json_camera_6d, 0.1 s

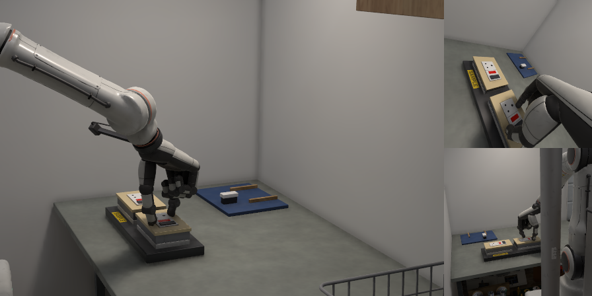R -133 147 1683, -1 97 23, 55 -19 82, 30, tips 23 28 176, 22 97 176, 9 61 98, -14 57 87, -30 57 79. Camera 1485, 1 -97 -24
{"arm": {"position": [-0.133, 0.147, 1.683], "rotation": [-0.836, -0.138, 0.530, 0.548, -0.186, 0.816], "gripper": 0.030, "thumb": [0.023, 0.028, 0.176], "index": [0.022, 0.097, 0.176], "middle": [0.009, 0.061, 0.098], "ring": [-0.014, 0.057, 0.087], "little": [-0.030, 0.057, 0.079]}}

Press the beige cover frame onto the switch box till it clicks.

{"arm": {"position": [-0.135, 0.151, 1.686], "rotation": [-0.839, -0.134, 0.527, 0.544, -0.190, 0.817], "gripper": 0.033, "thumb": [0.022, 0.020, 0.177], "index": [0.021, 0.113, 0.179], "middle": [0.009, 0.061, 0.100], "ring": [-0.014, 0.057, 0.088], "little": [-0.029, 0.057, 0.080]}}
